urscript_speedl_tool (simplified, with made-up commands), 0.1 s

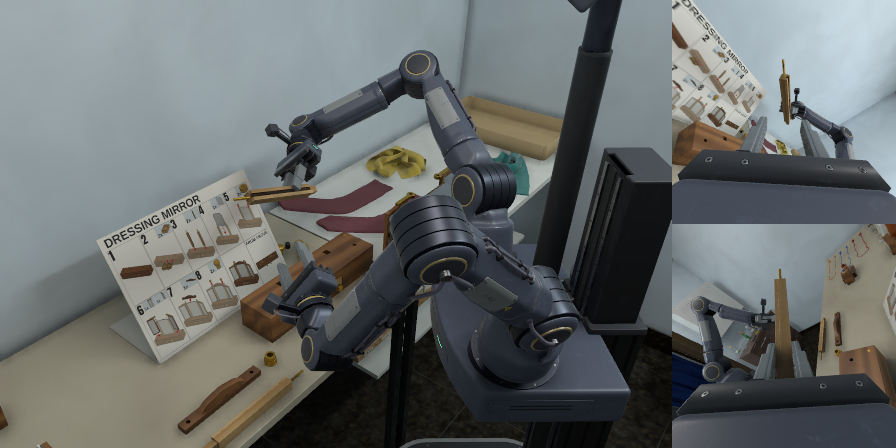R -96 664 1190, -10 17 -98, -69 69 19, 21. L -80 670 933, -31 -12 94, 61 -79 10, 47. Base. Camera 983, 0 54 84, 100 0 0

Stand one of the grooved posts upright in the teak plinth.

right: speedl(in_tool([-0.112, -0.026, 0.221, 0.61, 0.01, 0.30]), a=5)
right: rq_move(254)
left: speedl(in_tool([0.000, 0.000, 0.000, 0.00, 0.00, 0.00]), a=5)
left: rq_move(145)
set_base([0.000, 0.000, 0.00])
